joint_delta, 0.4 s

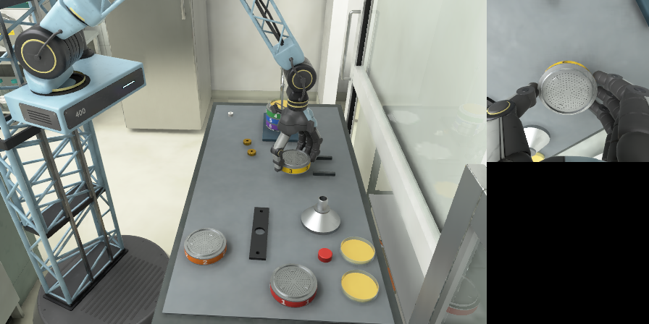R joints -21 48 4 101 -7 31 -35, 681 270 62, 0 -1 -100, 43 90 -1, 99, tips 0 -63 176, 30 52 178, 0 60 178, -30 52 178. Torso joints 653. Base. Camera 1009 -757 787, -36 74 -57, 90 43 -1

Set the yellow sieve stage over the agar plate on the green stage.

R499404503502519592532485t500513500i500493500m500490500r500494500 B500500500
